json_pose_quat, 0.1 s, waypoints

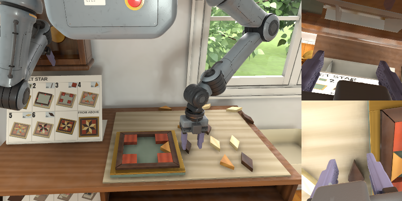R 24 -259 73, -1 0 -100, -6 100 0, 52. L 336 381 324, 56 0 -83, 0 -100 0, 94. Base. Camera -678 -65 595, 90 -5 -42, -5 -100 0
{"right": {"position": [0.024, -0.259, 0.073], "rotation": [0.004, 0.030, -1.000, 0.001], "gripper": 0.052}, "left": {"position": [0.336, 0.381, 0.324], "rotation": [0.002, 0.956, 0.000, 0.295], "gripper": 0.094}, "base": [0.000, 0.000, 0.000]}

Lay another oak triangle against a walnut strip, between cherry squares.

{"right": {"position": [0.005, -0.312, 0.071], "rotation": [0.001, 0.048, -0.999, -0.002]}, "left": {"position": [0.335, 0.380, 0.323], "rotation": [0.000, 0.957, 0.001, 0.290]}, "base": [-0.001, 0.000, 0.000]}
